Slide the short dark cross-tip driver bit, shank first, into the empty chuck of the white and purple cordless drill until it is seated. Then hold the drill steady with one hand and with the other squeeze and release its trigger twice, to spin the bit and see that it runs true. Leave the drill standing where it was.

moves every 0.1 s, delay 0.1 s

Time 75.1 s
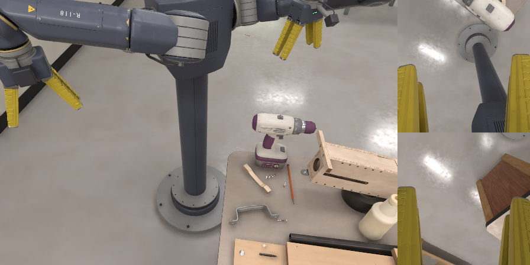C544 R406605380500600500589500545110e488567399 L572606453500600500414500448110e640574497

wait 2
R499500501
R497499501500501501500
R495499502501502502500
R493498502501502503500
R492498503501502504500
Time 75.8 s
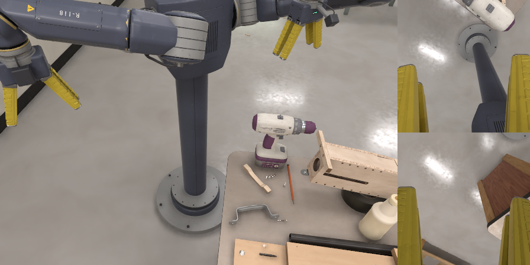C544 R405605381499600500590501544110e488568398 L572605453500600500414500448110e640574497

R490497505502503504500e496511494
R488496506502503505500e495513492
R486495506503504506500e494514492
R486494507503504507500e494515492
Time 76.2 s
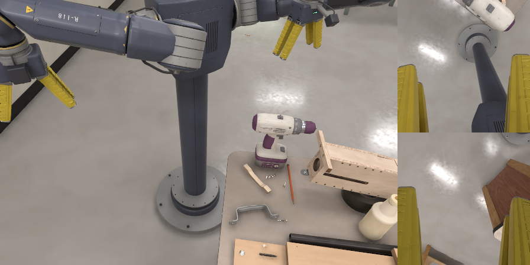C544 R401603382493600503591505541110e486572396 L572606453500600500415500448110e640574497

R485493508503505508500e494517492
R484492508503505509500e493518491
R483490510504506510500e491520491
R484488510504506511500e491522490
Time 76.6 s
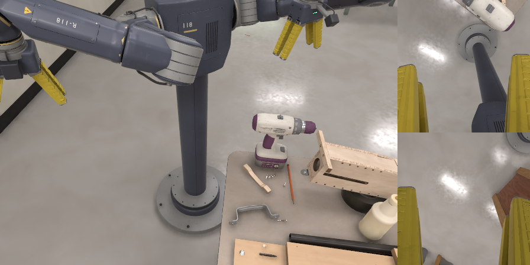C544 R395600385482598507593514535110e483578393 L572605453500600500414500448110e640574497

R484487510504506512500e490524490
R485485511505507513500e489526490
R486483512506507514500e487528490
R488481512506507515500e486529491
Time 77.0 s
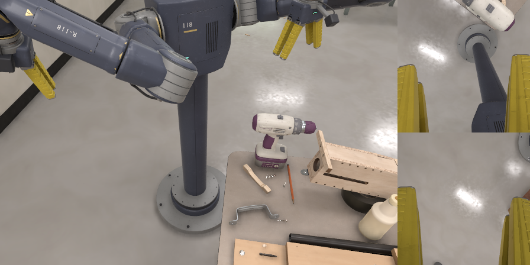C544 R388595390467593515592528528110e480587389 L572605453500600500414500448110e640574497

R490480511506507515500e485531491
R492478511506508516500e484532492
R495477510506508518500e483534493
R499475510507507519500e483536494
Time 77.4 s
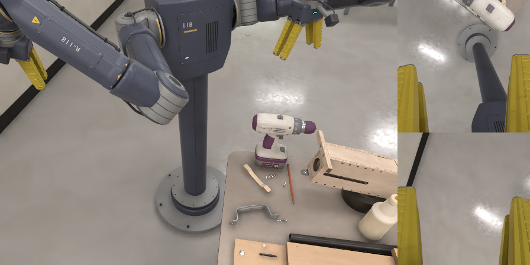C544 R384586394450583526586546521110e474599385 L572605453500600500414500448110e640574497

R504474508508507520500e481537495
R508474506508507521500e480538497
R513475504508508522500e478540498
R518476502508507522500e477540500
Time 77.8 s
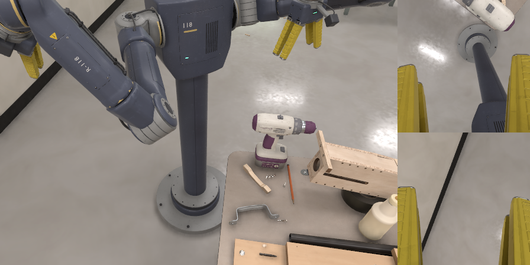C544 R385576398432563538572567518110e466614383 L572605453500600500414500448110e640574497

R524477499509507523500e475540502
R529480496509506525500e474541504
R534483493510506526500e473542506
R539487491510505526500e471541508
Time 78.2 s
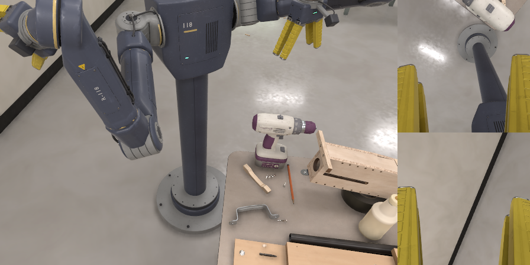C544 R395566398420532551548585521110e457631383 L572605453500600500414500448110e640574497

R544491489512505527500e468540510
R548495486514506528500e464538512
R552498484518508529500e459535513
R556500482522512529500e453531514
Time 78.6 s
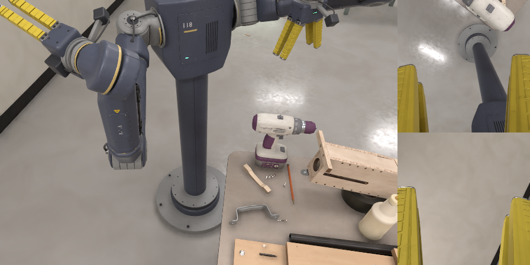C544 R413562393419492558514593533110e444647387 L572605453500600500414500448110e640574497

R560502478526519530500e448524515
R562506473528526529500e443516515
R562513467529531528500e441508516
R561521460527537527500e441502516
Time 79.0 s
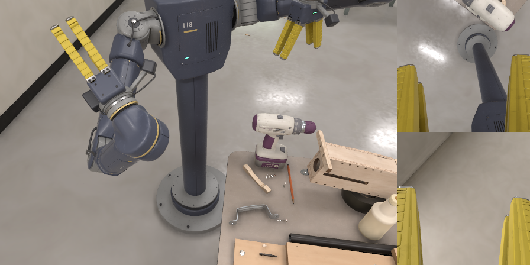C544 R437563385447442562489577563110e424657392 L572606453500600500414500448110e640574497

R561531451525541528500e443496516
R559540443523543529500e448491515
R555546439521541528500e458489512
R551545440518535525500e473489507
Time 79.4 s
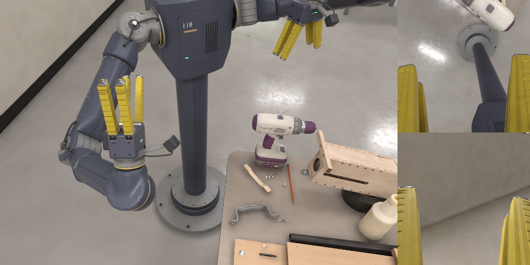C544 R463575367508412547506548588110e403657397 L572606453500600500414500448110e640574497

R550538444517528522500e487491501
R553531449517522519500e499492496
R556524454517517516500e509492492
R560520459517513515500e516493489
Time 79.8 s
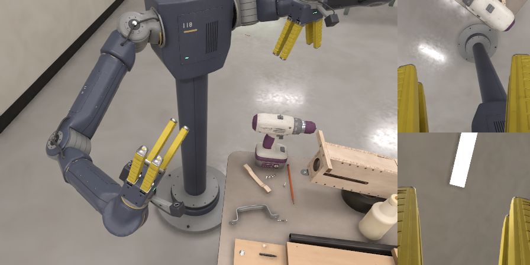C544 R485592344549414515530533590110e397654398 L572605453500600500414500448110e640574497

R564517464518510514500e521492487
R567517470518507514500e525491486
R570518476518505515500e527490486
R571521481517504517500e528489486
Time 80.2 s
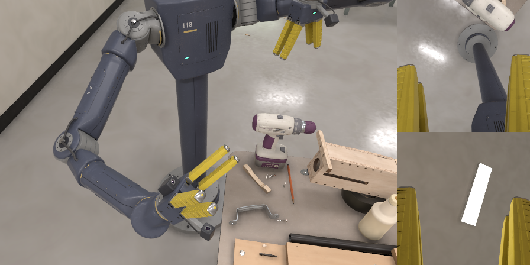C544 R510601330565425488537519591110e407651393 L572605453500600500414500448110e640574497

R571524487517502519500e528487487
R570527493516501520500e528486487
R568530499515500521500e529484488
R565533505513499523500e529483489
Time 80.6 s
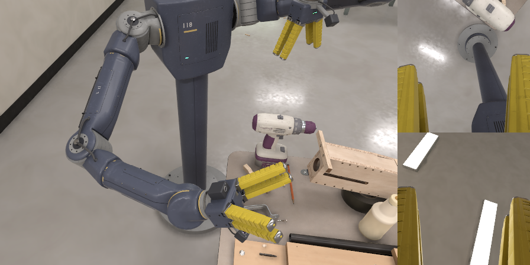C544 R539611325581448472537508593110e419646388 L572605453500600500414500448110e640574497

R561535511512498524500e528482490
R557537516512497525500
R552538522511495525500
R546539526509494526500e528477492
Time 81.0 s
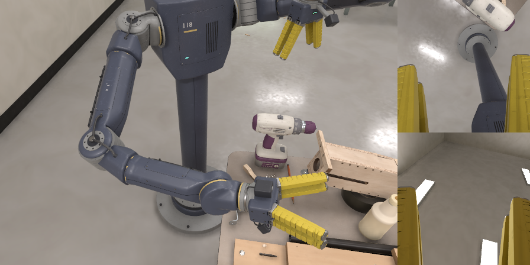C544 R564627329593482469533504594110e431640384 L572605453500600500414500448110e640574497

R539540528507494526500e527478493
R533540531507493526500e527478494
R526540531506494526500
R518538531505493526500
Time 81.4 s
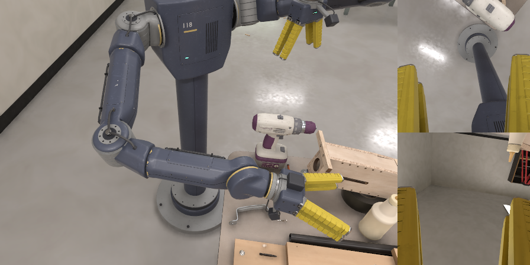C544 R581644341595518477523504597110e442632382 L572605453500600500414500448110e640574497

R511537530504493526500
R504534525503494525500
R499532521503494525500
R494528514502495525500
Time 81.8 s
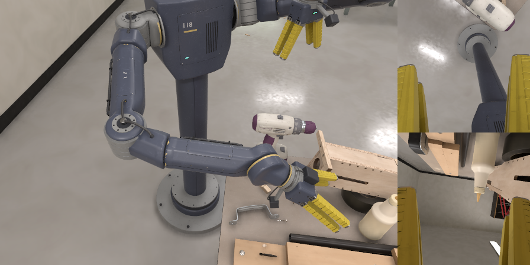C544 R585659353585551486513505599110e452623381 L572605453500600500414500448110e640574497

R490525509502496524500
R485522503502498522500
R482518497502499521500
R481513493502500520500
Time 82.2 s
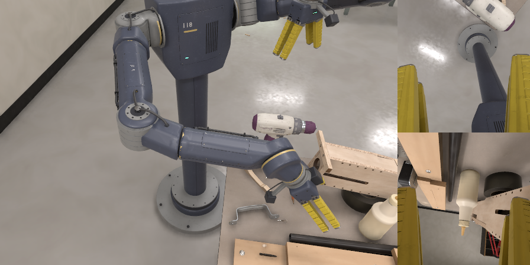C544 R582669357567574491506506600110e460616381 L572605453500600500414500448110e640574497

R480509489502501518500
R479506486503502517500
R478503483503502516500
R479500483502503514500
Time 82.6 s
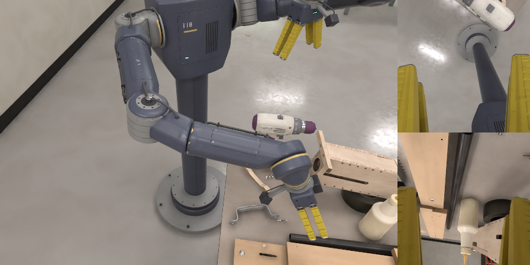C544 R573674352543590493505505600110e466610383 L572605453500600500414500448110e640574497

R479497484501503513500
R479495485502503512500
R481494486502503511500
R482493487502503510500
